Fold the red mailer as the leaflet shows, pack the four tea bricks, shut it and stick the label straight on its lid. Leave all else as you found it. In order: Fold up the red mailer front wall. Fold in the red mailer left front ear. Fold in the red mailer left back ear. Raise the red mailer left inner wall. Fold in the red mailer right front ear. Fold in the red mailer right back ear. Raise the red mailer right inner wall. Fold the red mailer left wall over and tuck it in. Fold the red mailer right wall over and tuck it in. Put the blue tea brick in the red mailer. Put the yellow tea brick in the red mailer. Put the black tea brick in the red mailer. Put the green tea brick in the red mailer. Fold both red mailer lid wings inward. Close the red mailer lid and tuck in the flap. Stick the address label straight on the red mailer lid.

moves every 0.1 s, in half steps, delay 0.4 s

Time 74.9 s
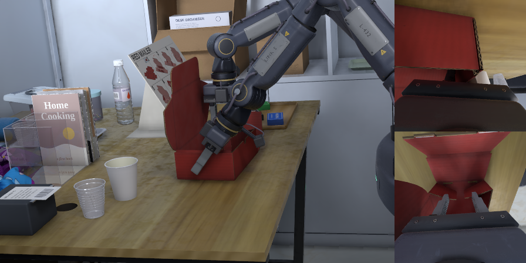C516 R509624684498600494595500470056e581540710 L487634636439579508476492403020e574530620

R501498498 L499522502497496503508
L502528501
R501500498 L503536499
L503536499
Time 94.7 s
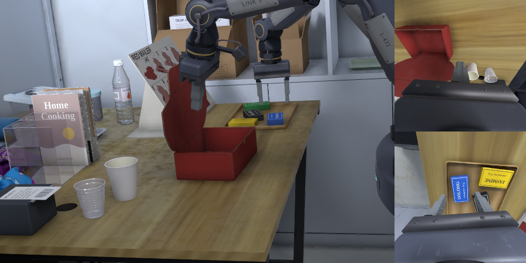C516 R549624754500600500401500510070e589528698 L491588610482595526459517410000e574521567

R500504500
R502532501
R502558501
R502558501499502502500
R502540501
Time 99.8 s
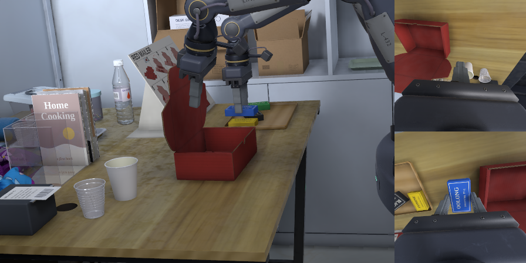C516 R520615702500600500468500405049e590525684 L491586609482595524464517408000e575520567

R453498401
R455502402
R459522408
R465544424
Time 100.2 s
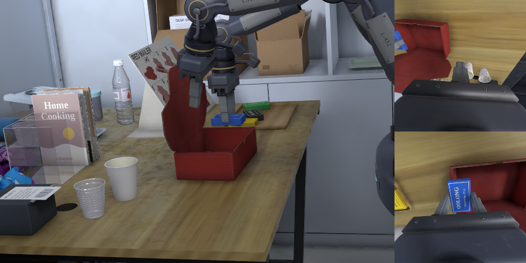C516 R511615684500600500468500405049e583531672 L491586608482595524464517408000e575520567

R478574457
R493592486
R503576499
R504544502499500502515
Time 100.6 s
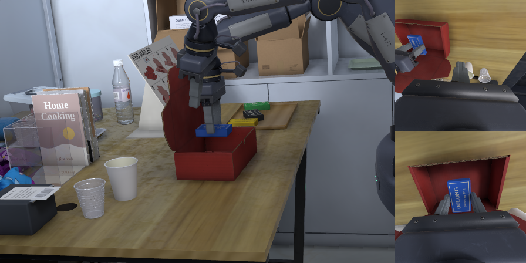C516 R499617659500600501468501405049e576541663 L491586608481595524464517408000e575520567

R503516503
hold
R502498501
hold
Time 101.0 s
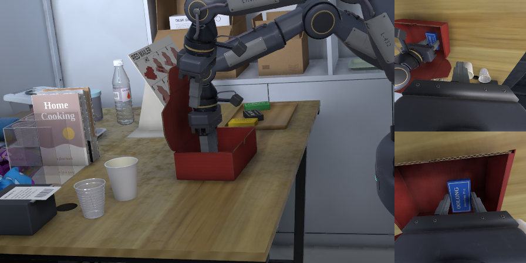C516 R496634653500600500468500405049e570550659 L491586608482595524464517408000e575520567

hold
R501492503
R503452503
R504412506
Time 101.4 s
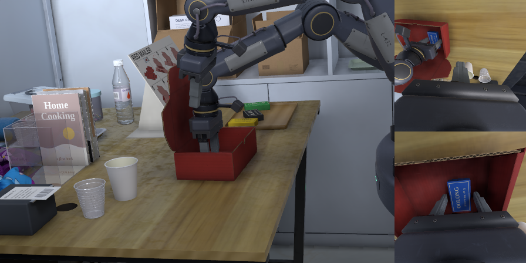C516 R496636653499600500468500405064e570550659 L491586608482595524464517408000e575520567

R511402525e521464512
R521418549501498498503
R531450576
R537480596
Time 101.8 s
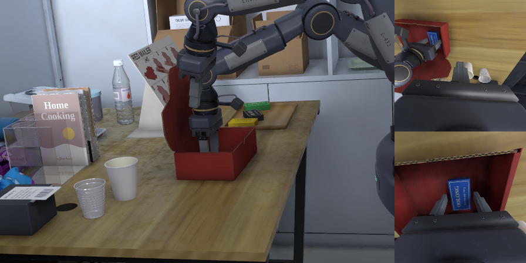C516 R496632654500600500468500405064e571549660 L491587608482595524464517408000e575520567

R540496604
R542498605
R540498600
R541498603
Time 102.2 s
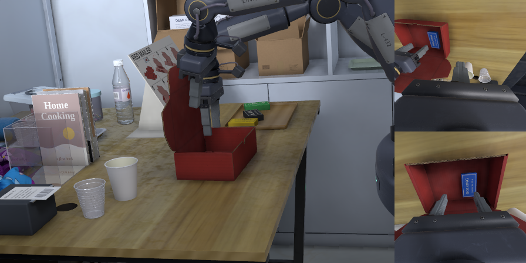C516 R500616663500600500469500405067e577539664 L491586608482595525464517408000e575521567

R541498601500500500500e517482543
R540498604e515486544
R536500603500498500500e511492547
R531504605500496500500e506500549
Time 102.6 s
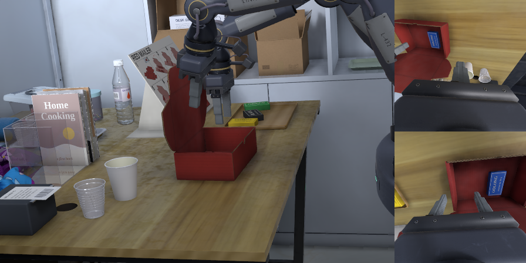C516 R508615686500600500469500405067e582532676 L491586608482595525464517408000e575521567

R524510606
R516518604500498500500
R509522604500498500500
R507524604500498500500
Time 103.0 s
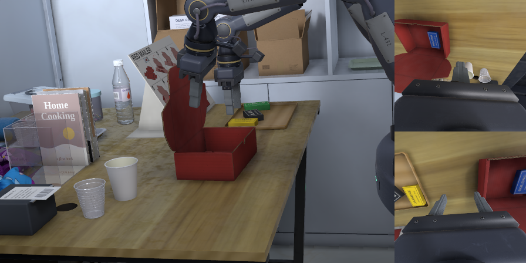C516 R516615708500600500469500405067e586528686 L491586608482595524464517408000e575520567

R506524602502496501500
R507522598
R506514562
R502502519
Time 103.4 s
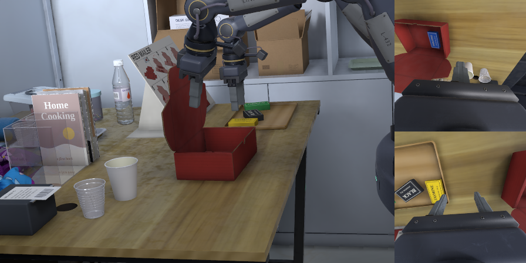C516 R519618728500600500471500404067e584532698 L491586608482595524464517408000e575520567

hold
R501498498500500500500
hold
hold
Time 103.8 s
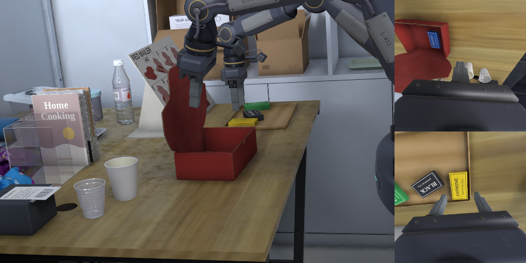C516 R521624751500600500473500404067e581539708 L491586609482595524464517408000e575520567

R497532503500504500503
R491562505500508500500
R494562504
R500538500
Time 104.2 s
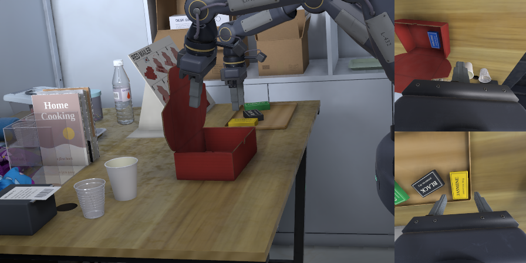C516 R520624751500600500473500404067e581539708 L491586609482595524464517408000e575520567

R503520499
hold
hold
R501496498500500500460
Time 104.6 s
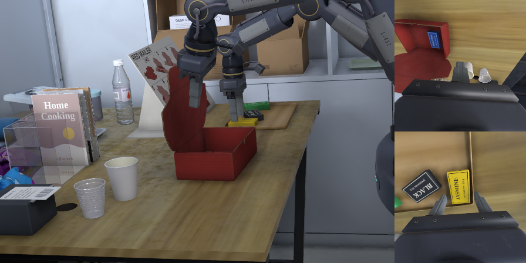C516 R519634751500600500470500405068e578544709 L491586609482595524464517408000e575520567

R501498498500500500460
R503498499502500501460
R503498499
R503498499500500500460
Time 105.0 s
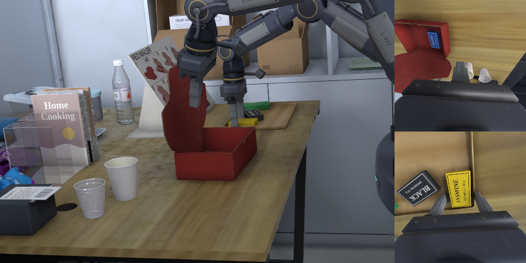C516 R519636751500600500470500405070e577545710 L491586609482595524464517408000e575520567

R500498500500500500460
R500498500500500500490
R502498501500500500490
R503498499499500502490
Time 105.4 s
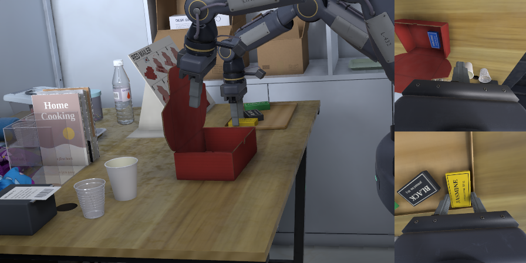C516 R519636751500600500470500405050e577545709 L491586609482595524464517408000e575520567

hold
R501498498500500500500
hold
hold
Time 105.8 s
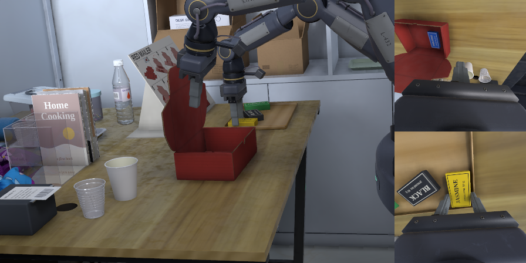C516 R519636751500600500470500405049e577545709 L491586609482595524464517408000e575520567

hold
R503454499
R502414490e517470483
R502410461e520460467
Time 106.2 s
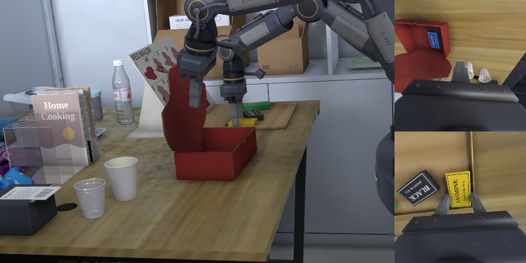C516 R519636751500600500470500405049e577545709 L491586609482595524464517408000e575520567

R503434433
R503460413
R501476399500502500500
R500484396
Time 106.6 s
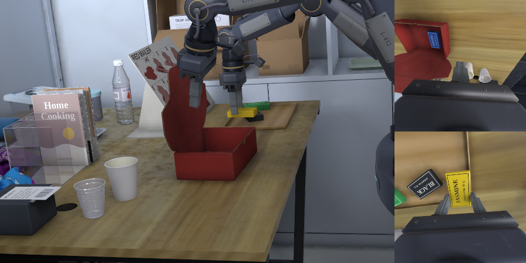C516 R519625750499600500470500405049e580541708 L491586609482595524464517408000e575520567

R498486395
R490488398
R481492399498502499500
R472496403e483508450
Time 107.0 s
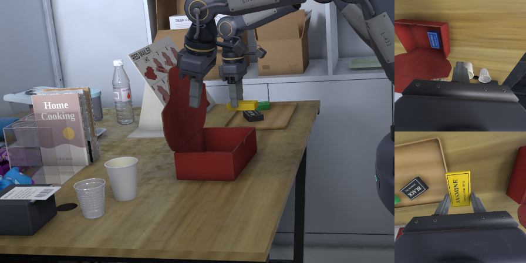C516 R519617730499600501469500405049e584532698 L491586609482595524464517408000e575520567

R463498404
R460498402
R461498405
R460498406
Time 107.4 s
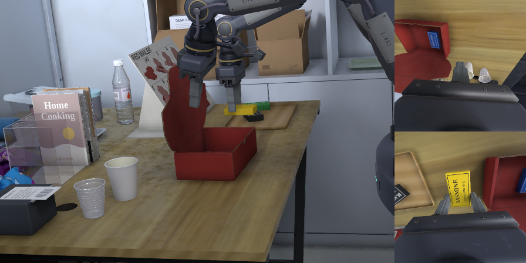C516 R516615708500600500468500405049e586528687 L491586609482595524464517408000e575520567

R459500404
R460500406
R460500406
R460506406
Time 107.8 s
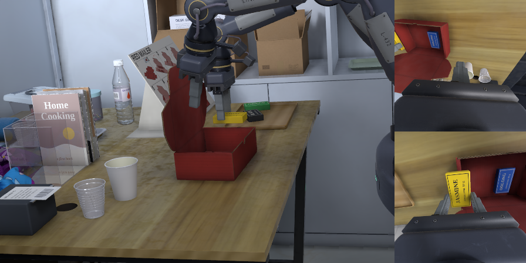C516 R507615687500600500468500405049e582532677 L491586608482595524464517408000e575520567

R463518412
R476550443
R489576471
R497566492
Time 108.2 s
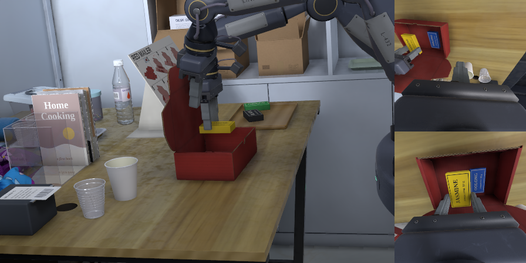C516 R497615666500600500468500405049e575540668 L491586608481595524464517408000e575520567

R501542498500500500515e492520490
R504516502
R503504503
hold
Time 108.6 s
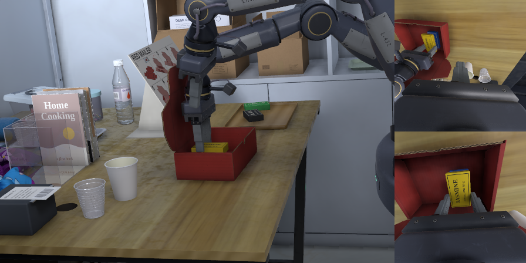C516 R493625655500600500468500405049e569550661 L491586608482595524464517408000e575520567

R502498501
hold
R504492500
R513454500
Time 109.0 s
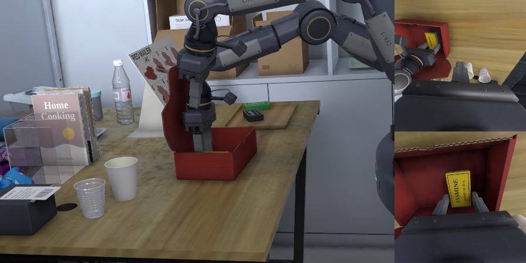C516 R492631655500600500468500405063e568552660 L491586608482595524464517408000e575520567

R524418505
R535422534
R541448568
R541474587
R539490595500500500506
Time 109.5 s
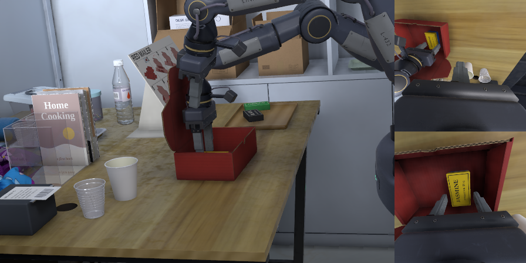C516 R493628655500600500468500405064e570550660 L491587608482595524464517408000e575520567

R540496600
R541498603e522474543
R538498599e519480540
R539498602500502500500e517484543
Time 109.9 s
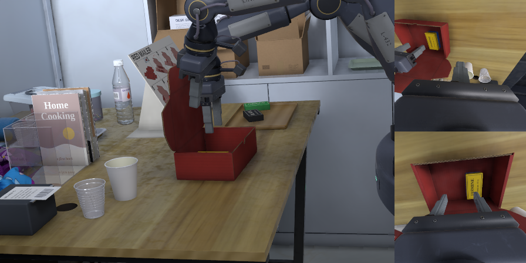C516 R501616667500600500468500405064e577538666 L491586608482595525464517408000e575520567

R536496594500512500500e515486540
R537498592501526498500
R533500586501534498500
R531502585500536500500
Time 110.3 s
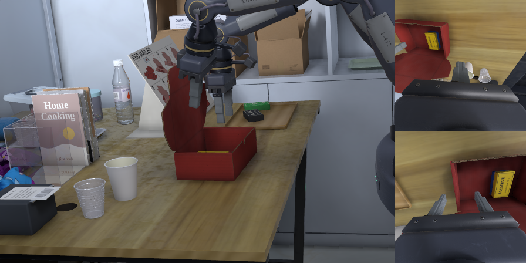C516 R509615689500600500468500405070e583531676 L491586608482595524464517408000e575520567

R529504584502536501500
R528506588502536501500
R522510585500536500500
R522510585500536500500
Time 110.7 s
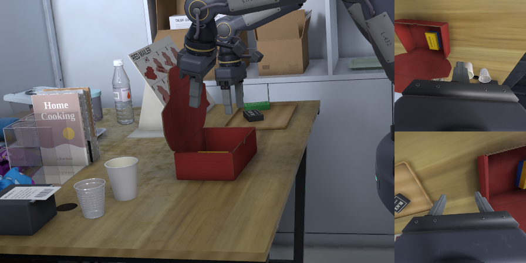C516 R517615709500600500453500412070e586528685 L491586608482595524464517408000e575520567

R524512586500536500500
R522512585500536500500
R521512587500536500500
R523512588502538501500e484528534
